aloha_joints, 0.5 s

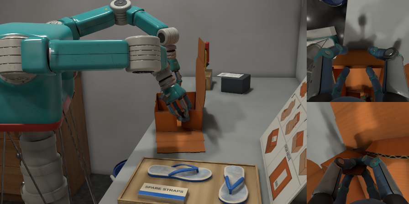R joints 93 23 -89 86 65 -85 -20, 533 -57 45, 40 -23 -89, -21 92 -33, 1, tips 0 -7 122, 7 0 122, 0 7 123, -7 0 122. L joints 104 50 -102 91 106 -68 -86, 520 182 94, 3 0 -100, 80 60 2, 55, tips 0 34 123, 34 0 123, 0 -34 123, -34 0 123. Torso joints 310. Base. Camera 310 -1129 447, 10 95 -30, 99 -12 -4
[1.820, 0.864, -1.779, 1.586, 1.849, -1.180, -1.505, 0.44, 0.000, 0.034, 0.123, 0.034, 0.000, 0.123, 0.000, -0.034, 0.123, -0.034, 0.000, 0.123, 1.621, 0.410, -1.547, 1.503, 1.128, -1.487, -0.356, 0.01, 0.000, -0.007, 0.122, 0.007, 0.000, 0.122, 0.000, 0.007, 0.123, -0.007, 0.000, 0.122, 0.310, 0.000, 0.000, 0.000]

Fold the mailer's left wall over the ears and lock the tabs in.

[1.815, 0.861, -1.773, 1.582, 1.842, -1.185, -1.502, 0.40, 0.000, 0.029, 0.123, 0.030, 0.000, 0.123, 0.000, -0.032, 0.124, -0.031, 0.000, 0.123, 1.620, 0.409, -1.547, 1.497, 1.131, -1.485, -0.362, 0.00, 0.000, 0.011, 0.109, -0.018, 0.000, 0.102, 0.000, -0.020, 0.102, 0.020, 0.000, 0.101, 0.309, 0.000, 0.000, 0.000]
